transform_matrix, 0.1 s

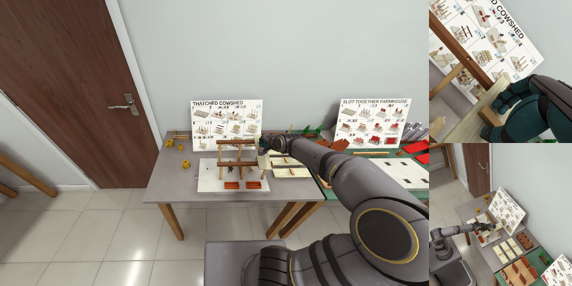R 502 -77 183, 20 -3 -98, 98 3 20, 28, tips 13 19 105, 20 59 105, 5 60 105. Base. Camera 22 157 662, 74 -2 -68, -2 -100 0
matrix: -0.022 0.979 0.204 0.502 0.999 0.028 -0.025 -0.077 -0.030 0.203 -0.979 0.183; gripper: 0.028; thumb: 0.013 0.019 0.105; index: 0.020 0.059 0.105; middle: 0.005 0.060 0.105
base: 0.000 0.000 0.000

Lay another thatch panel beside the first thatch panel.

matrix: -0.022 0.979 0.204 0.502 0.999 0.028 -0.025 -0.078 -0.030 0.203 -0.979 0.195; thumb: 0.013 0.018 0.105
